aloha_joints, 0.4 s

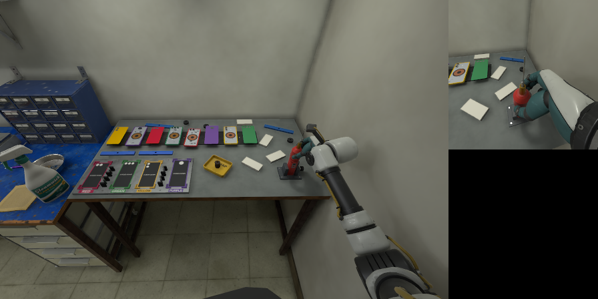R joints 16 36 93 28 -60 58, 567 -437 135, 38 39 -84, 72 -69 1, 38, tips 15 20 124, 24 73 125, 6 73 125, -10 40 66, -21 39 59. Torso joints 375. Base. Head -13 42. Camera 83 -24 682, 71 -16 -69, -22 -98 0
[0.278, 0.632, 1.628, 0.485, -1.044, 1.014, 0.39, 0.015, 0.020, 0.124, 0.024, 0.073, 0.125, 0.006, 0.073, 0.125, -0.010, 0.040, 0.066, -0.021, 0.039, 0.059, 0.375, 0.000, 0.000, 0.000, -0.222, 0.733]

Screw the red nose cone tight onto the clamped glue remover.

[0.284, 0.649, 1.615, 0.538, -1.035, 0.976, 0.21, 0.017, 0.040, 0.119, 0.023, 0.063, 0.123, 0.006, 0.064, 0.122, -0.010, 0.040, 0.063, -0.021, 0.039, 0.057, 0.375, 0.000, 0.000, 0.000, -0.221, 0.733]
